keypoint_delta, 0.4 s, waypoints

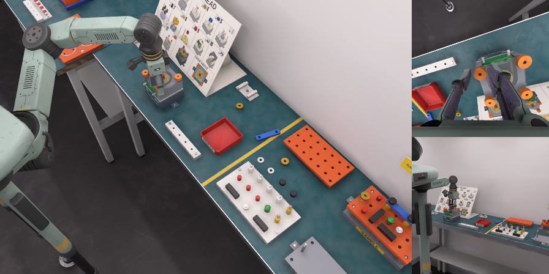R -187 1027 900, 0 100 0, -33 0 94, 39. Base. Camera 1144, -2 83 56, 100 3 0

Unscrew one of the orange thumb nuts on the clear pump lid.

R500500500492500522508500477
